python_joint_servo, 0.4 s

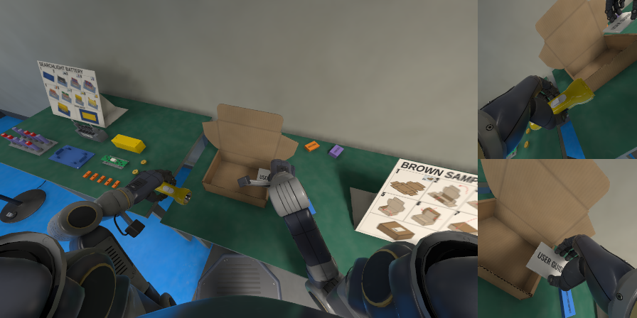R joints 34 5 -68 131 -29 -96 35, 397 -121 147, 18 -4 -98, 96 -21 18, 52, tips 13 17 124, 21 83 126, 5 85 126, -12 80 122, -27 81 109. L joints 11 -9 31 135 53 -93 -45, 351 239 155, 28 -13 -95, -86 41 -31, 31, tips 15 -25 124, 21 -71 125, 4 -71 125, -13 -71 122, -27 -69 109. Torso joints 592. Base. Head 0 53. Camera 107 0 646, 61 0 -80, 0 -100 0
right.servo_j([0.588, 0.081, -1.187, 2.284, -0.510, -1.679, 0.612])
right.gripper.move(0.052)
right.move_thumb(0.013, 0.017, 0.124)
right.move_index(0.021, 0.083, 0.126)
right.move_middle(0.005, 0.085, 0.126)
right.move_ring(-0.012, 0.080, 0.122)
right.move_little(-0.027, 0.081, 0.109)
left.servo_j([0.192, -0.150, 0.535, 2.359, 0.917, -1.628, -0.788])
left.gripper.move(0.031)
left.move_thumb(0.015, -0.025, 0.124)
left.move_index(0.021, -0.071, 0.125)
left.move_middle(0.004, -0.071, 0.125)
left.move_ring(-0.013, -0.071, 0.122)
left.move_little(-0.027, -0.069, 0.109)
torso.move(0.592)
base.move(0.000, 0.000, 0.000)
head.move(-0.002, 0.918)

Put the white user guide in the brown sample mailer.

right.servo_j([0.150, 0.497, -0.998, 2.004, -0.255, -1.935, 0.999])
right.gripper.move(0.037)
right.move_thumb(0.018, 0.051, 0.114)
right.move_index(0.020, 0.063, 0.123)
right.move_middle(0.004, 0.074, 0.123)
right.move_little(-0.027, 0.082, 0.109)
left.servo_j([0.193, -0.147, 0.536, 2.360, 0.918, -1.633, -0.787])
left.gripper.move(0.016)
left.move_thumb(0.016, -0.042, 0.119)
left.move_index(0.021, -0.061, 0.123)
left.move_middle(0.004, -0.068, 0.124)
left.move_ring(-0.012, -0.068, 0.121)
head.move(-0.004, 0.918)
